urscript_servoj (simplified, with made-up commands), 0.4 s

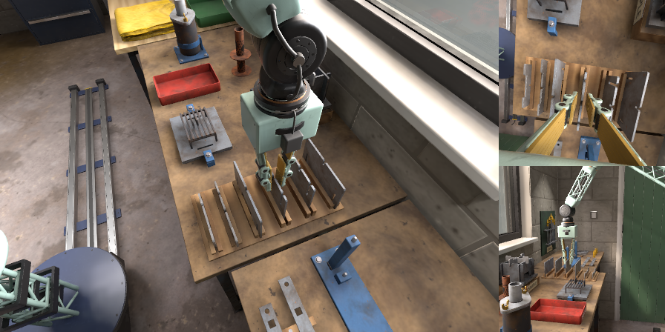R joints 10 53 96 0 31 -99, 844 -139 909, 0 0 -100, 100 -1 0, 24. Torso joints 244. Camera 679 -438 1429, 19 55 -81, 93 -37 -3
servoj([0.1685, 0.9256, 1.6747, -0.0048, 0.5448, -1.7275])
rq_move(221)
set_torso([0.244])

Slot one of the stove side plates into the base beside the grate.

servoj([0.1685, 0.9253, 1.6744, -0.0047, 0.5459, -1.7276])
rq_move(255)
